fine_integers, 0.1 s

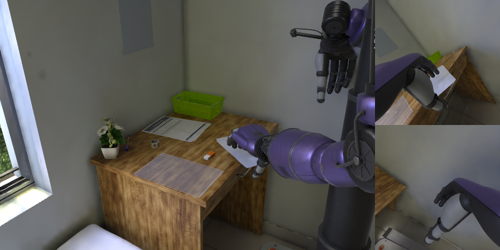R 205 -329 1017, 0 0 -100, 3 -100 0, 118, tips 16 -21 214, 37 123 219, 7 123 219, -22 124 213, -48 128 191. L 406 -87 762, 33 -36 -87, -63 60 -49, 121, tips 21 -3 217, 37 -150 219, 7 -150 219, -22 -151 213, -48 -155 191. Camera -24 1036 1445, 50 -76 -41, -84 -54 -2
20470,-32855,101673,31375,439,-55,11822,1577,-2135,21415,3656,12286,21923,718,12329,21947,-2174,12423,21278,-4817,12809,19127,40595,-8697,76174,-11192,26582,-7171,12051,2087,-340,21742,3652,-15015,21921,705,-15007,21910,-2154,-15123,21296,-4770,-15467,19129

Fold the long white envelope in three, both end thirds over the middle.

20484,-32874,101655,31391,452,-12,11824,1567,-2153,21460,3652,12359,21968,718,12345,21953,-2176,12425,21282,-4817,12799,19126,41081,-9048,75207,-11245,26092,-7544,12068,2089,-274,21745,3654,-15023,21922,695,-14981,21961,-2156,-15130,21298,-4797,-15418,19139
